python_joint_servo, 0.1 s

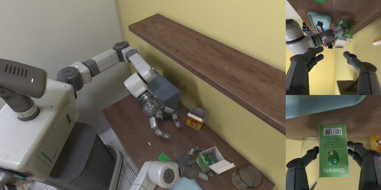R joints 84 31 -80 100 22 -47 -34, 789 13 56, 76 43 -49, -50 87 -1, 69, tips 0 -44 146, 12 42 147, -12 42 147. L joints 98 60 -66 121 -113 47 118, 631 73 195, 69 -57 -46, 64 77 0, 50, tips 0 35 146, 12 -33 147, -12 -33 147. Torso joints 113. Camera 622 -216 761, -18 62 -77, 98 17 -10
right.servo_j([1.464, 0.535, -1.396, 1.749, 0.380, -0.820, -0.586])
right.gripper.move(0.069)
right.move_thumb(0.000, -0.044, 0.146)
right.move_index(0.012, 0.042, 0.147)
right.move_middle(-0.012, 0.042, 0.147)
left.servo_j([1.708, 1.043, -1.154, 2.111, -1.967, 0.819, 2.063])
left.gripper.move(0.050)
left.move_thumb(0.000, 0.035, 0.146)
left.move_index(0.012, -0.033, 0.147)
left.move_middle(-0.012, -0.033, 0.147)
torso.move(0.113)

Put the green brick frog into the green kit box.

right.servo_j([1.462, 0.602, -1.382, 1.864, 0.386, -0.867, -0.575])
right.gripper.move(0.070)
right.move_index(0.012, 0.043, 0.147)
right.move_middle(-0.012, 0.043, 0.147)
left.gripper.move(0.051)
